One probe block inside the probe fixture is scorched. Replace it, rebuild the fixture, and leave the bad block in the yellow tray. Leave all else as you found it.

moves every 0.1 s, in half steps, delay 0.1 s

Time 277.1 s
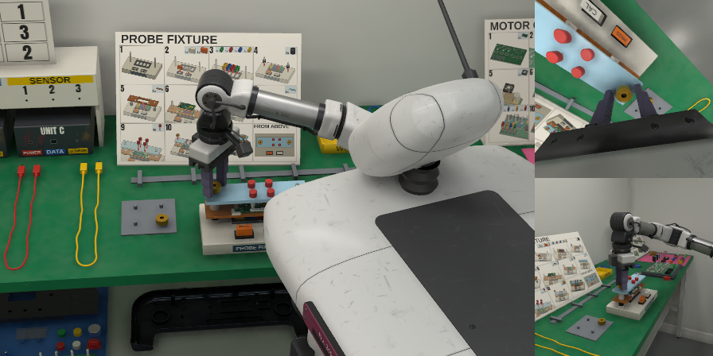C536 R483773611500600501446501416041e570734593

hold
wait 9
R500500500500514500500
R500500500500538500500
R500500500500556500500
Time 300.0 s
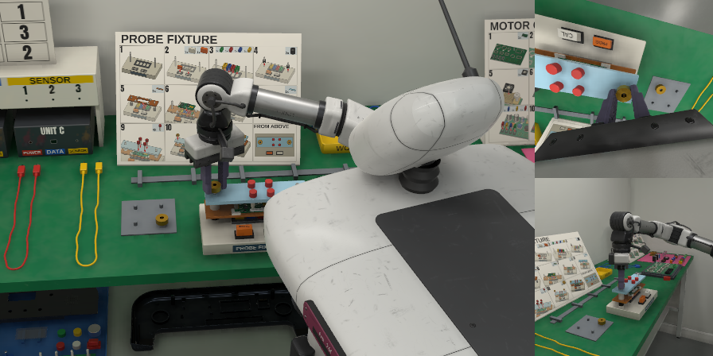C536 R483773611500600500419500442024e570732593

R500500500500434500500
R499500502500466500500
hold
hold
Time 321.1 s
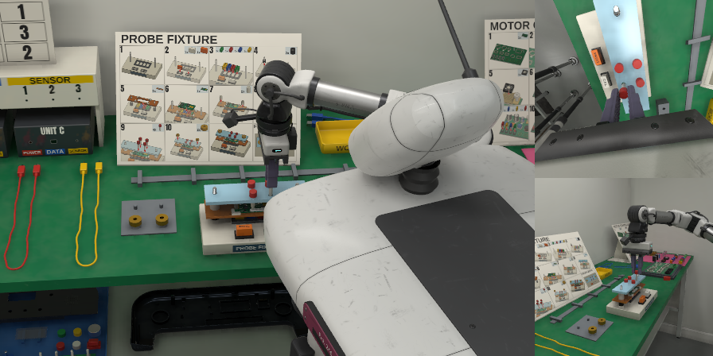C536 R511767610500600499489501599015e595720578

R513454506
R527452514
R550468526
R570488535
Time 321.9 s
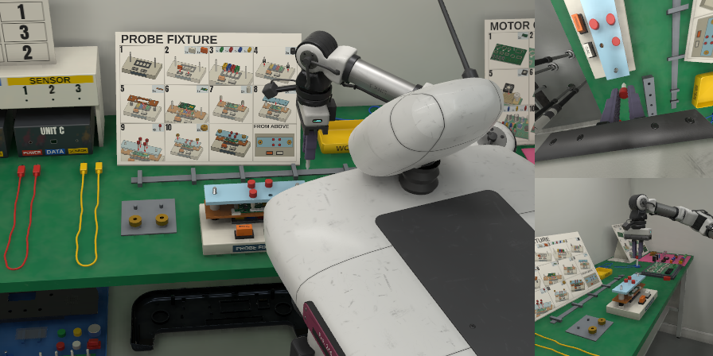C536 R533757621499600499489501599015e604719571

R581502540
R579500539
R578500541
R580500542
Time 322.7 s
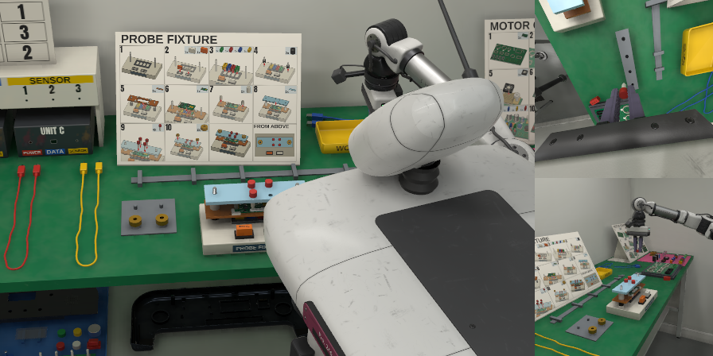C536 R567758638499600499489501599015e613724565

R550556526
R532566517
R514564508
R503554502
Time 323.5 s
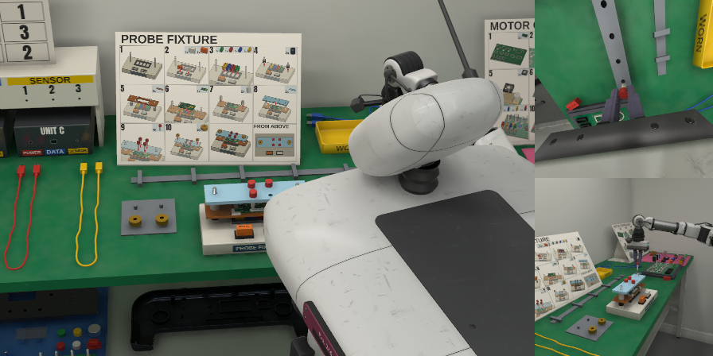C536 R577779643500600499489501599015e618735564

R501508498
hold
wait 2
R500502500
R501504498
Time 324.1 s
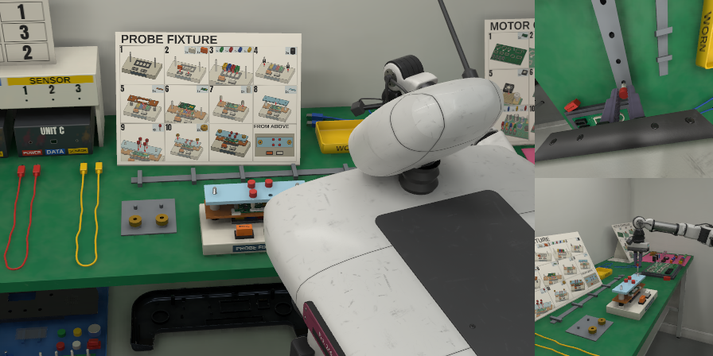C536 R577780643500600499489501599015e619736564

R503506499
R503506499
R502506501
R500508500
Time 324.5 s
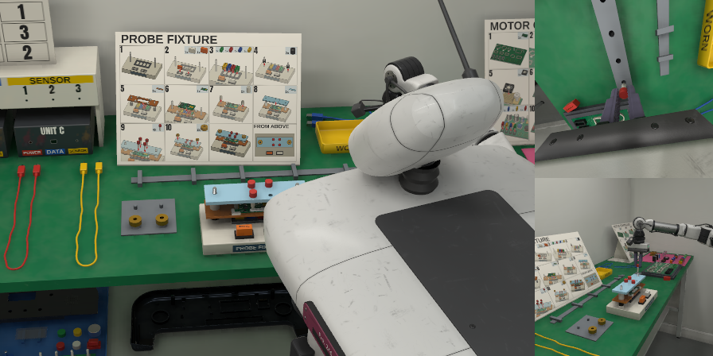C536 R578781643500600499489501599015e619737564

R500510500
R501510498
R501510498
R501510498
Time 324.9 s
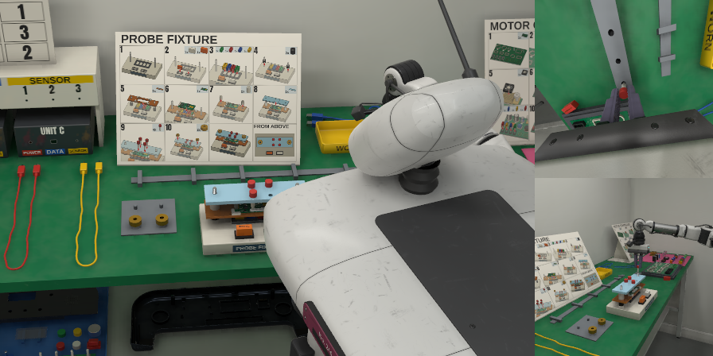C536 R578783642500600499489501599015e619738563

R500510500
R500510500
R500510500
R500510500
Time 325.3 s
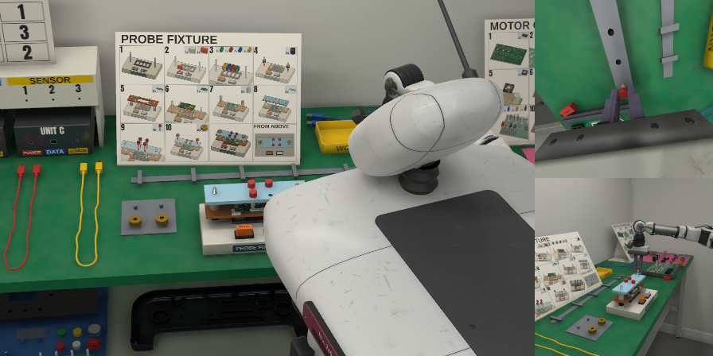C536 R578785642499600499489501599015e620739563

R500510500
R500510500
R500510500
R500510500
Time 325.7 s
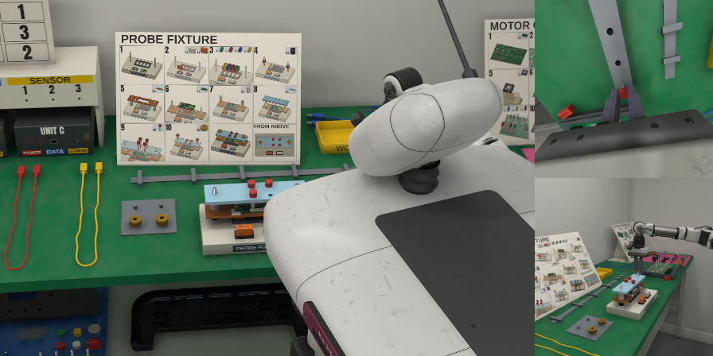C536 R578787642500600499489501599015e620740563

R500510500
R500510500
R500510500
R500500500
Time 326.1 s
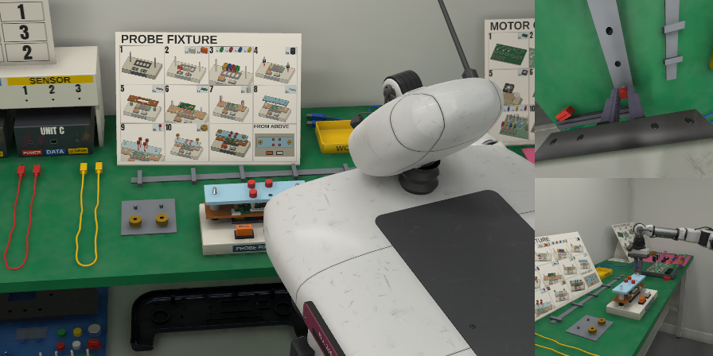C536 R578789642500600500489500599015e620741563

hold
hold
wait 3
R500500500500500500514
R500500500500500500507
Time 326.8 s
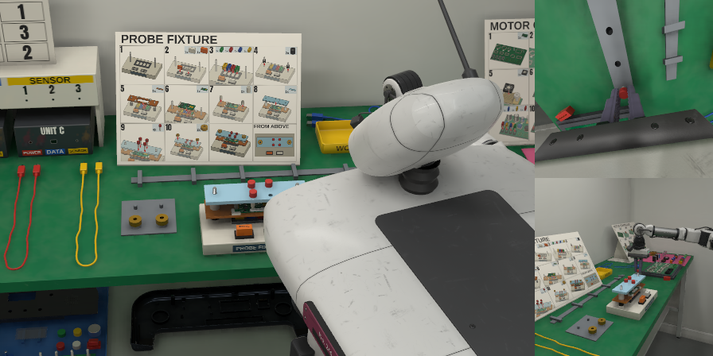C536 R578789642500600499489501599015e620740563

hold
hold
R500500500500500500496
hold
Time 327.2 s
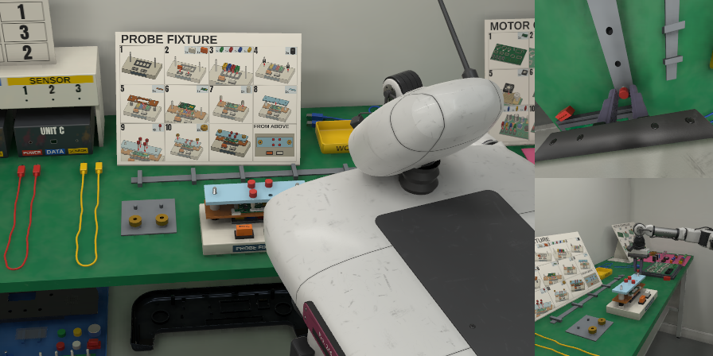C536 R578789642500600499489501599022e620740563

hold
hold
hold
R500500500500500500497
hold
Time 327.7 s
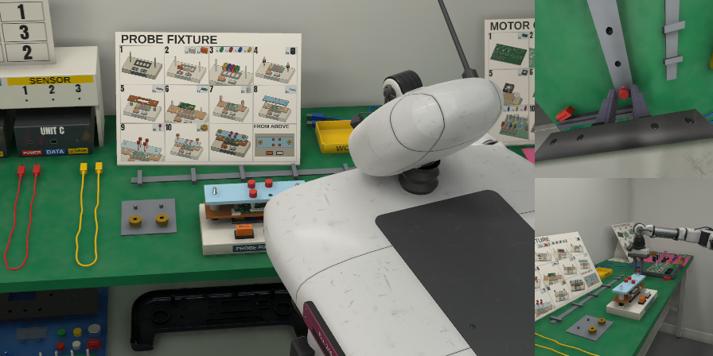C536 R578789642500600499489501599025e620740563

hold
R500494500
R500486500
R500476500
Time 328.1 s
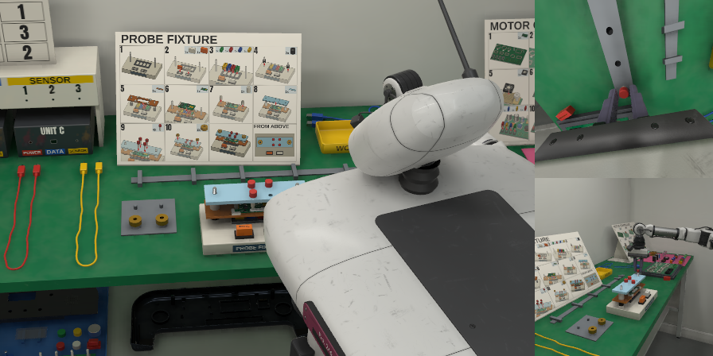C536 R578788642500600499489501599022e620740563

R500468500
R498456499
R494444499
R478432494
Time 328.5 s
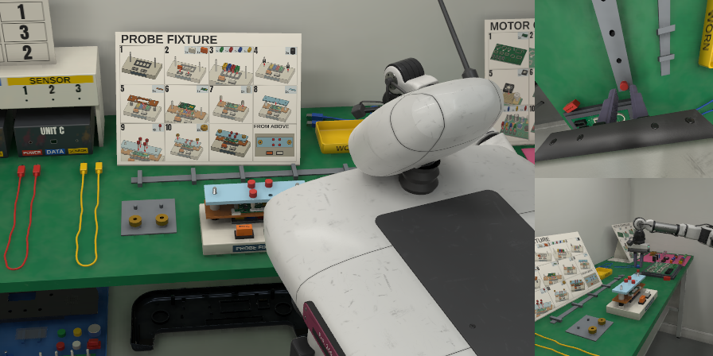C536 R578780642500600499489500599022e619737563

R463428487
R443444479
R425466473
R416482472
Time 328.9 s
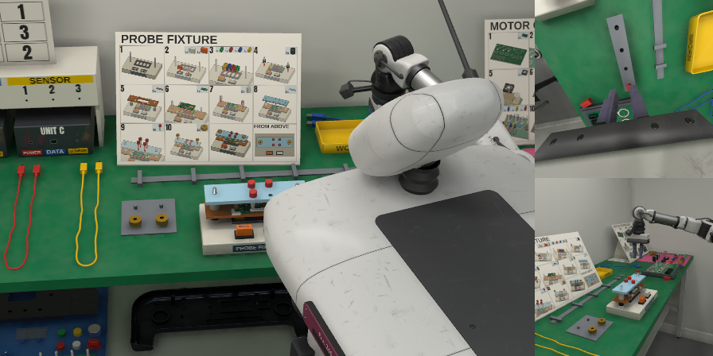C536 R568767639500600500489500599022e616729564

R415492470
R413498470
R411502469
R411502469
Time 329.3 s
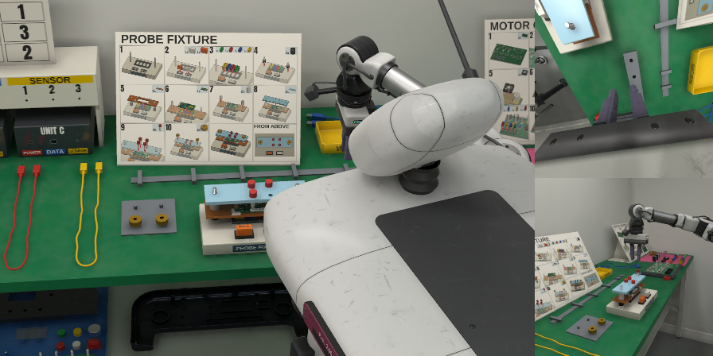C536 R549765632500600500489500599022e611727568

R415500467
R418500466
R417500468
R415500470
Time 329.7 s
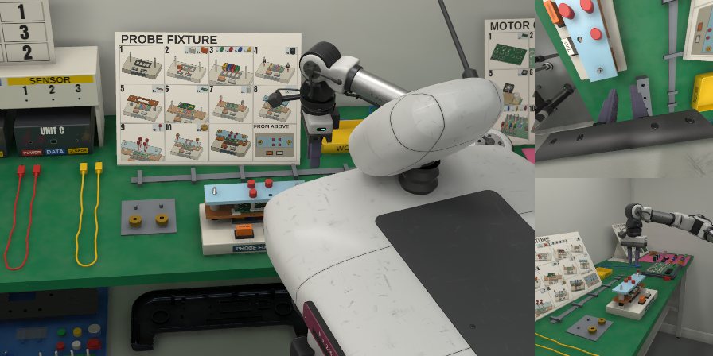C536 R531766625500600500489500599022e605724573

R417500471
R427502474
R441508481
R461516488
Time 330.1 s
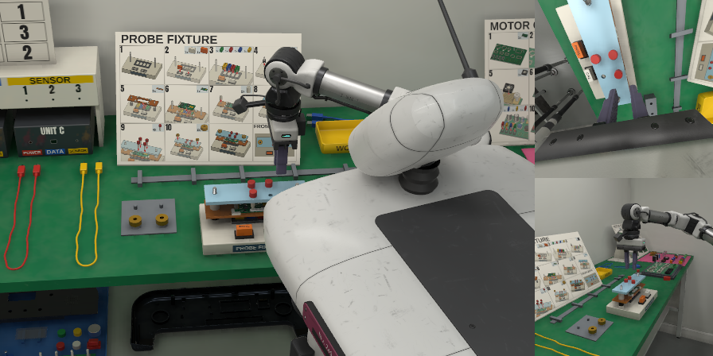C536 R515766619500600499489501599022e595722579

R479522492
R491522495
R497516498
R498508499
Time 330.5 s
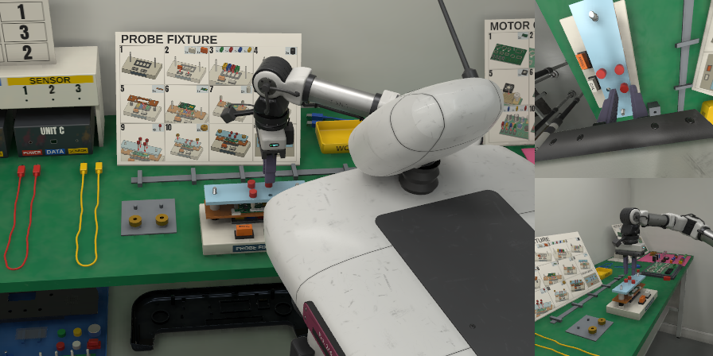C536 R510770618500600499489501599022e592723581

hold
hold
R502504501
R502508501
R502514501
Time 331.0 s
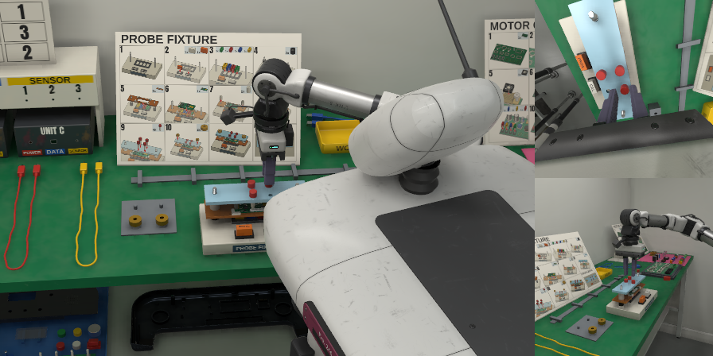C536 R510771618500600499489501599022e593724582

R500516500
R500514500
R502510501
hold
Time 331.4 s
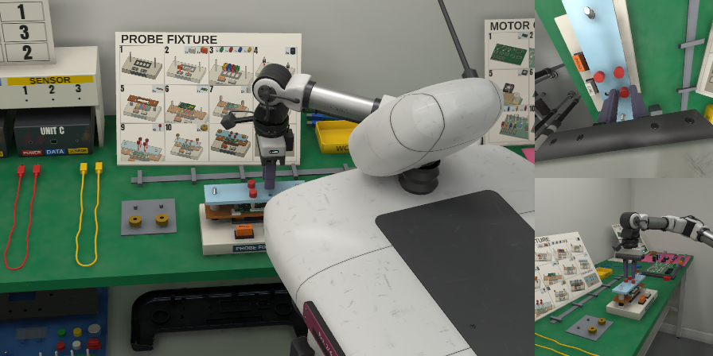C536 R510774618500600499489501599022e593725582

R500502500
hold
hold
R499500502500500500496
hold
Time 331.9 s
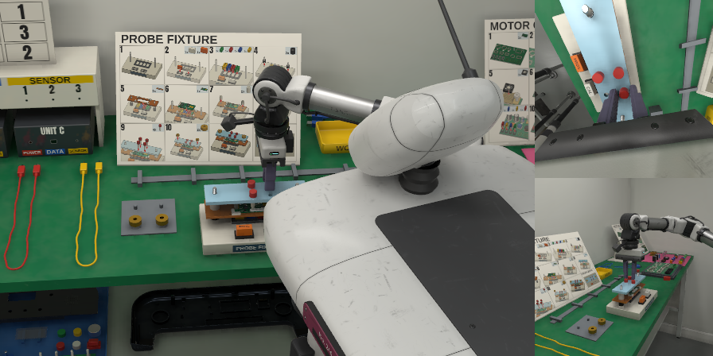C536 R511775618500600499489501599022e593726582

R500500500
hold
hold
R500500500500500500496
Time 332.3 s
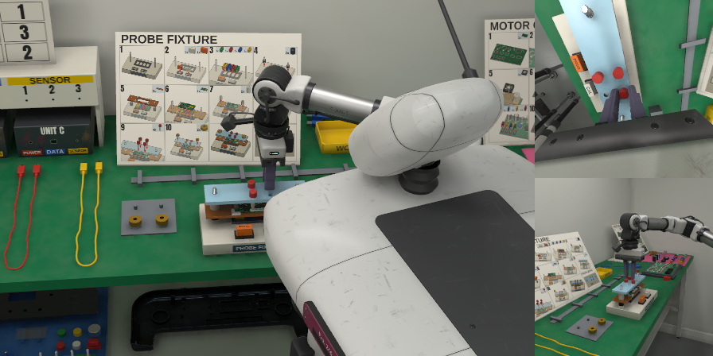C536 R511775618500600499489501599018e593726582

hold
R500500500500500500496
hold
R500500500500500500496
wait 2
R500492500
R502484501
R502478501
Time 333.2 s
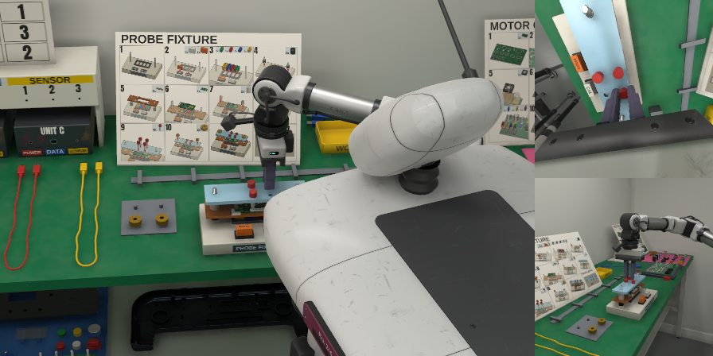C536 R511774618500600499489501599015e593725582

R500474500
R500470500
R500468500
R500466500
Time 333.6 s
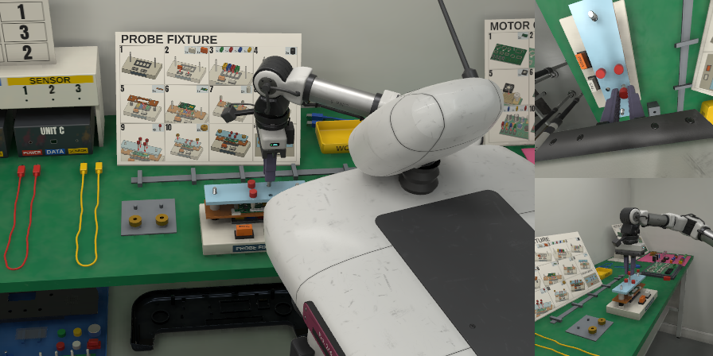C536 R511769618500600499489500599015e592723581

R502464501
R513456506
R529452513
R552468522
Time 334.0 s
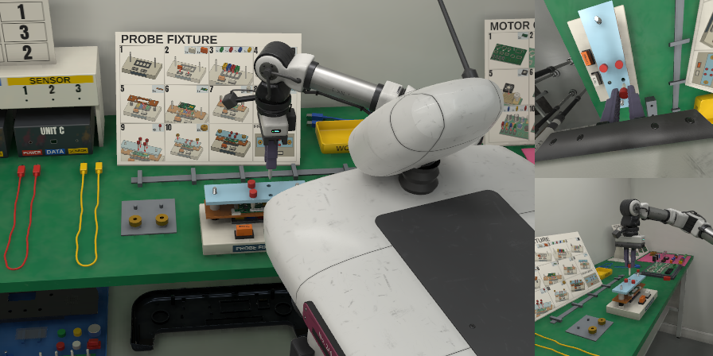C536 R512760618500600499489500599015e592719580

R571488529
R582498531
R582500531
R581500533
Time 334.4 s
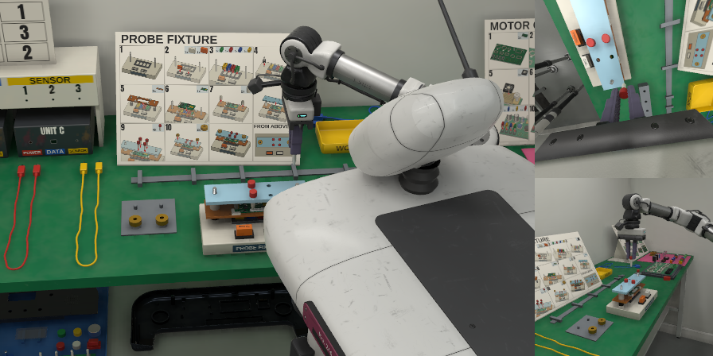C536 R526756624499600499489501599015e599720576

R580500534
R580500534
R582502534
R582506534
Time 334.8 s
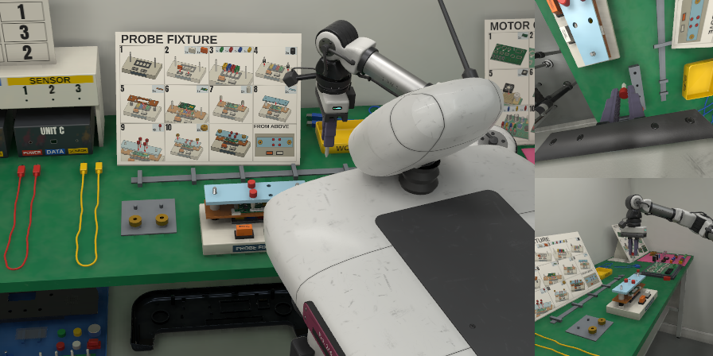C536 R543756631499600499489501599015e606722571

R581510536
R575524531
R563542524
R543560514e519512484
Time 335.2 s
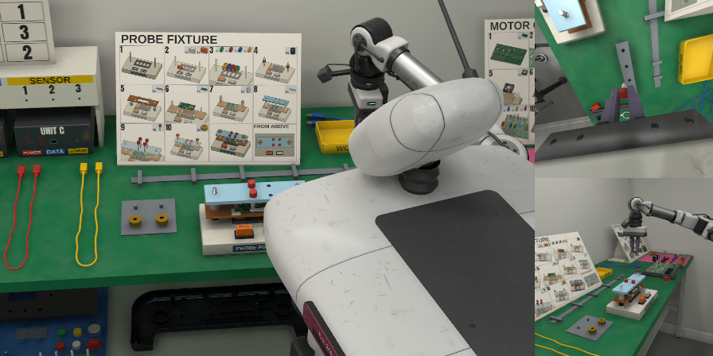C536 R560759639499600499489501599015e611725568

R525570508e517506484
R512564503
R503552499
R500540500
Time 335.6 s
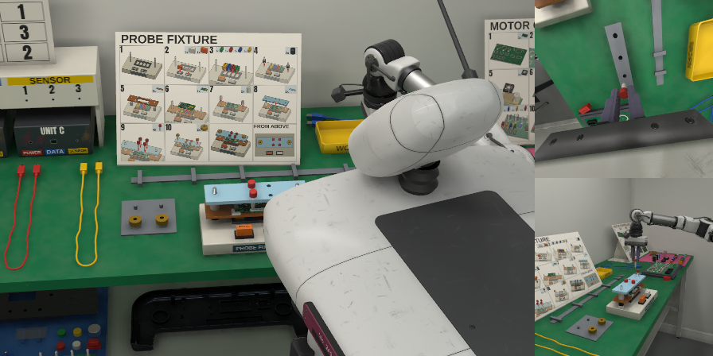C536 R567772641500600499489501599015e614728566

R499528502
R499520502
R500514500
R500508500
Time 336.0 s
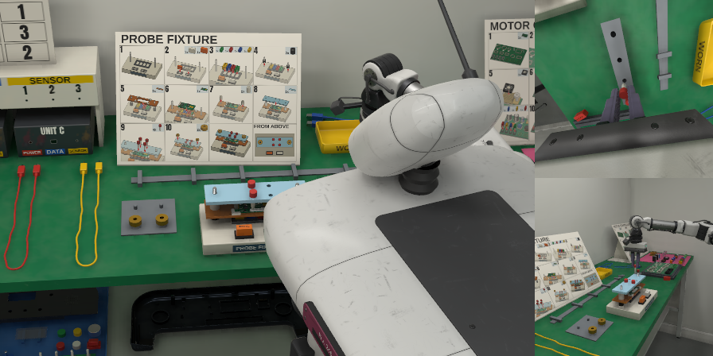C536 R566779641500600499489501599015e615732566

hold
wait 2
R500500500
R499504502
R499506502
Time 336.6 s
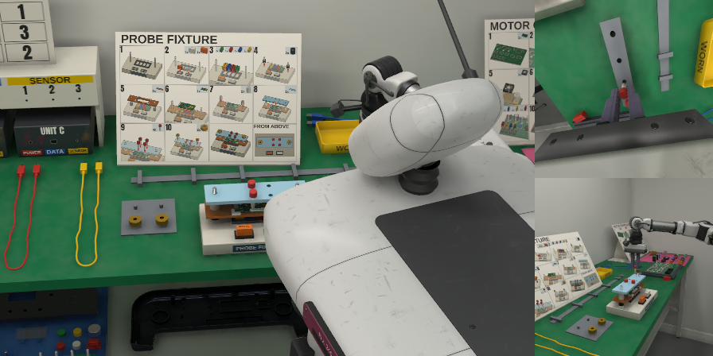C536 R566780641500600499489501599015e616732566

R499506502
R499504502
R500506500
R500508500
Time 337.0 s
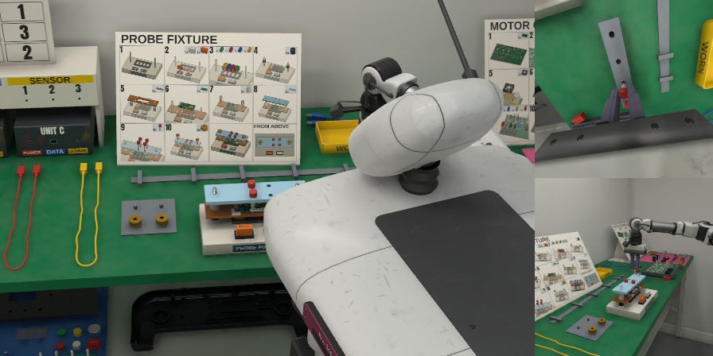C536 R566781641500600499489501599015e615733566

R500510500
R499510502
R499508502
R500508500
